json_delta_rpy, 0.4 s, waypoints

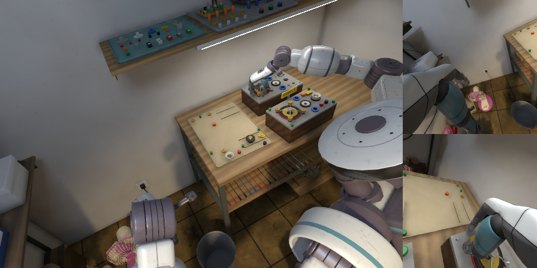R 791 -422 140, 0 0 -100, 90 45 0, 17, tips 20 32 153, 23 83 155, 8 54 93. L 513 457 294, 0 0 -100, -100 0 0, 119, tips 21 14 152, 30 -130 154, 6 -130 154. Base. Camera 130 503 944, 59 -42 -69, -69 -71 -16

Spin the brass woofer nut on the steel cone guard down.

{"right": {"position": {"x": 10.8, "y": -35.1, "z": -2.2}, "rotation": {"roll": 0.2, "pitch": 0.2, "yaw": -0.1}, "grip": 0.13, "thumb": {"thumb_x": 1.4, "thumb_y": 1.4, "thumb_z": 0.2}, "index": {"index_x": -0.9, "index_y": 0.3, "index_z": 0.2}, "middle": {"middle_x": 0.5, "middle_y": 0.1, "middle_z": 0.4}}, "left": {"position": {"x": -0.2, "y": -0.6, "z": -1.2}, "rotation": {"roll": 0.0, "pitch": 0.1, "yaw": 0.0}}, "base": {"forward": -0.1, "left": 0.1, "turn_left": 0.1}}
